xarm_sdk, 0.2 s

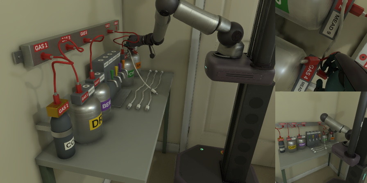R 628 -264 223, 48 -84 -26, 87 50 0, 13, tips 18 28 107, 17 67 107, 6 44 75, -10 41 65, -22 39 60. Base. Camera 250 1084 508, 22 -88 -41, -97 -24 0
arm.set_servo_cartesian([627.8, -263.7, 222.9, -180.0, 75.2, 120.0])
arm.set_gripper_position(111)
arm.move_thumb(17.7, 27.6, 106.7)
arm.move_index(17.4, 66.7, 107.0)
arm.move_middle(6.5, 43.7, 75.2)
arm.move_ring(-10.0, 41.0, 65.2)
arm.move_little(-21.6, 39.0, 59.8)
base.move(0.0, 0.0, 0.0)

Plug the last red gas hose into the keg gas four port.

arm.set_servo_cartesian([628.4, -265.1, 225.3, -179.6, 75.2, 120.2])
arm.set_gripper_position(112)
arm.move_thumb(17.7, 28.6, 106.7)
arm.move_index(17.4, 66.6, 108.0)
arm.move_middle(6.3, 44.3, 79.1)
arm.move_ring(-10.0, 39.9, 65.8)
arm.move_little(-21.4, 39.0, 59.9)
base.move(0.2, 0.0, 0.0)
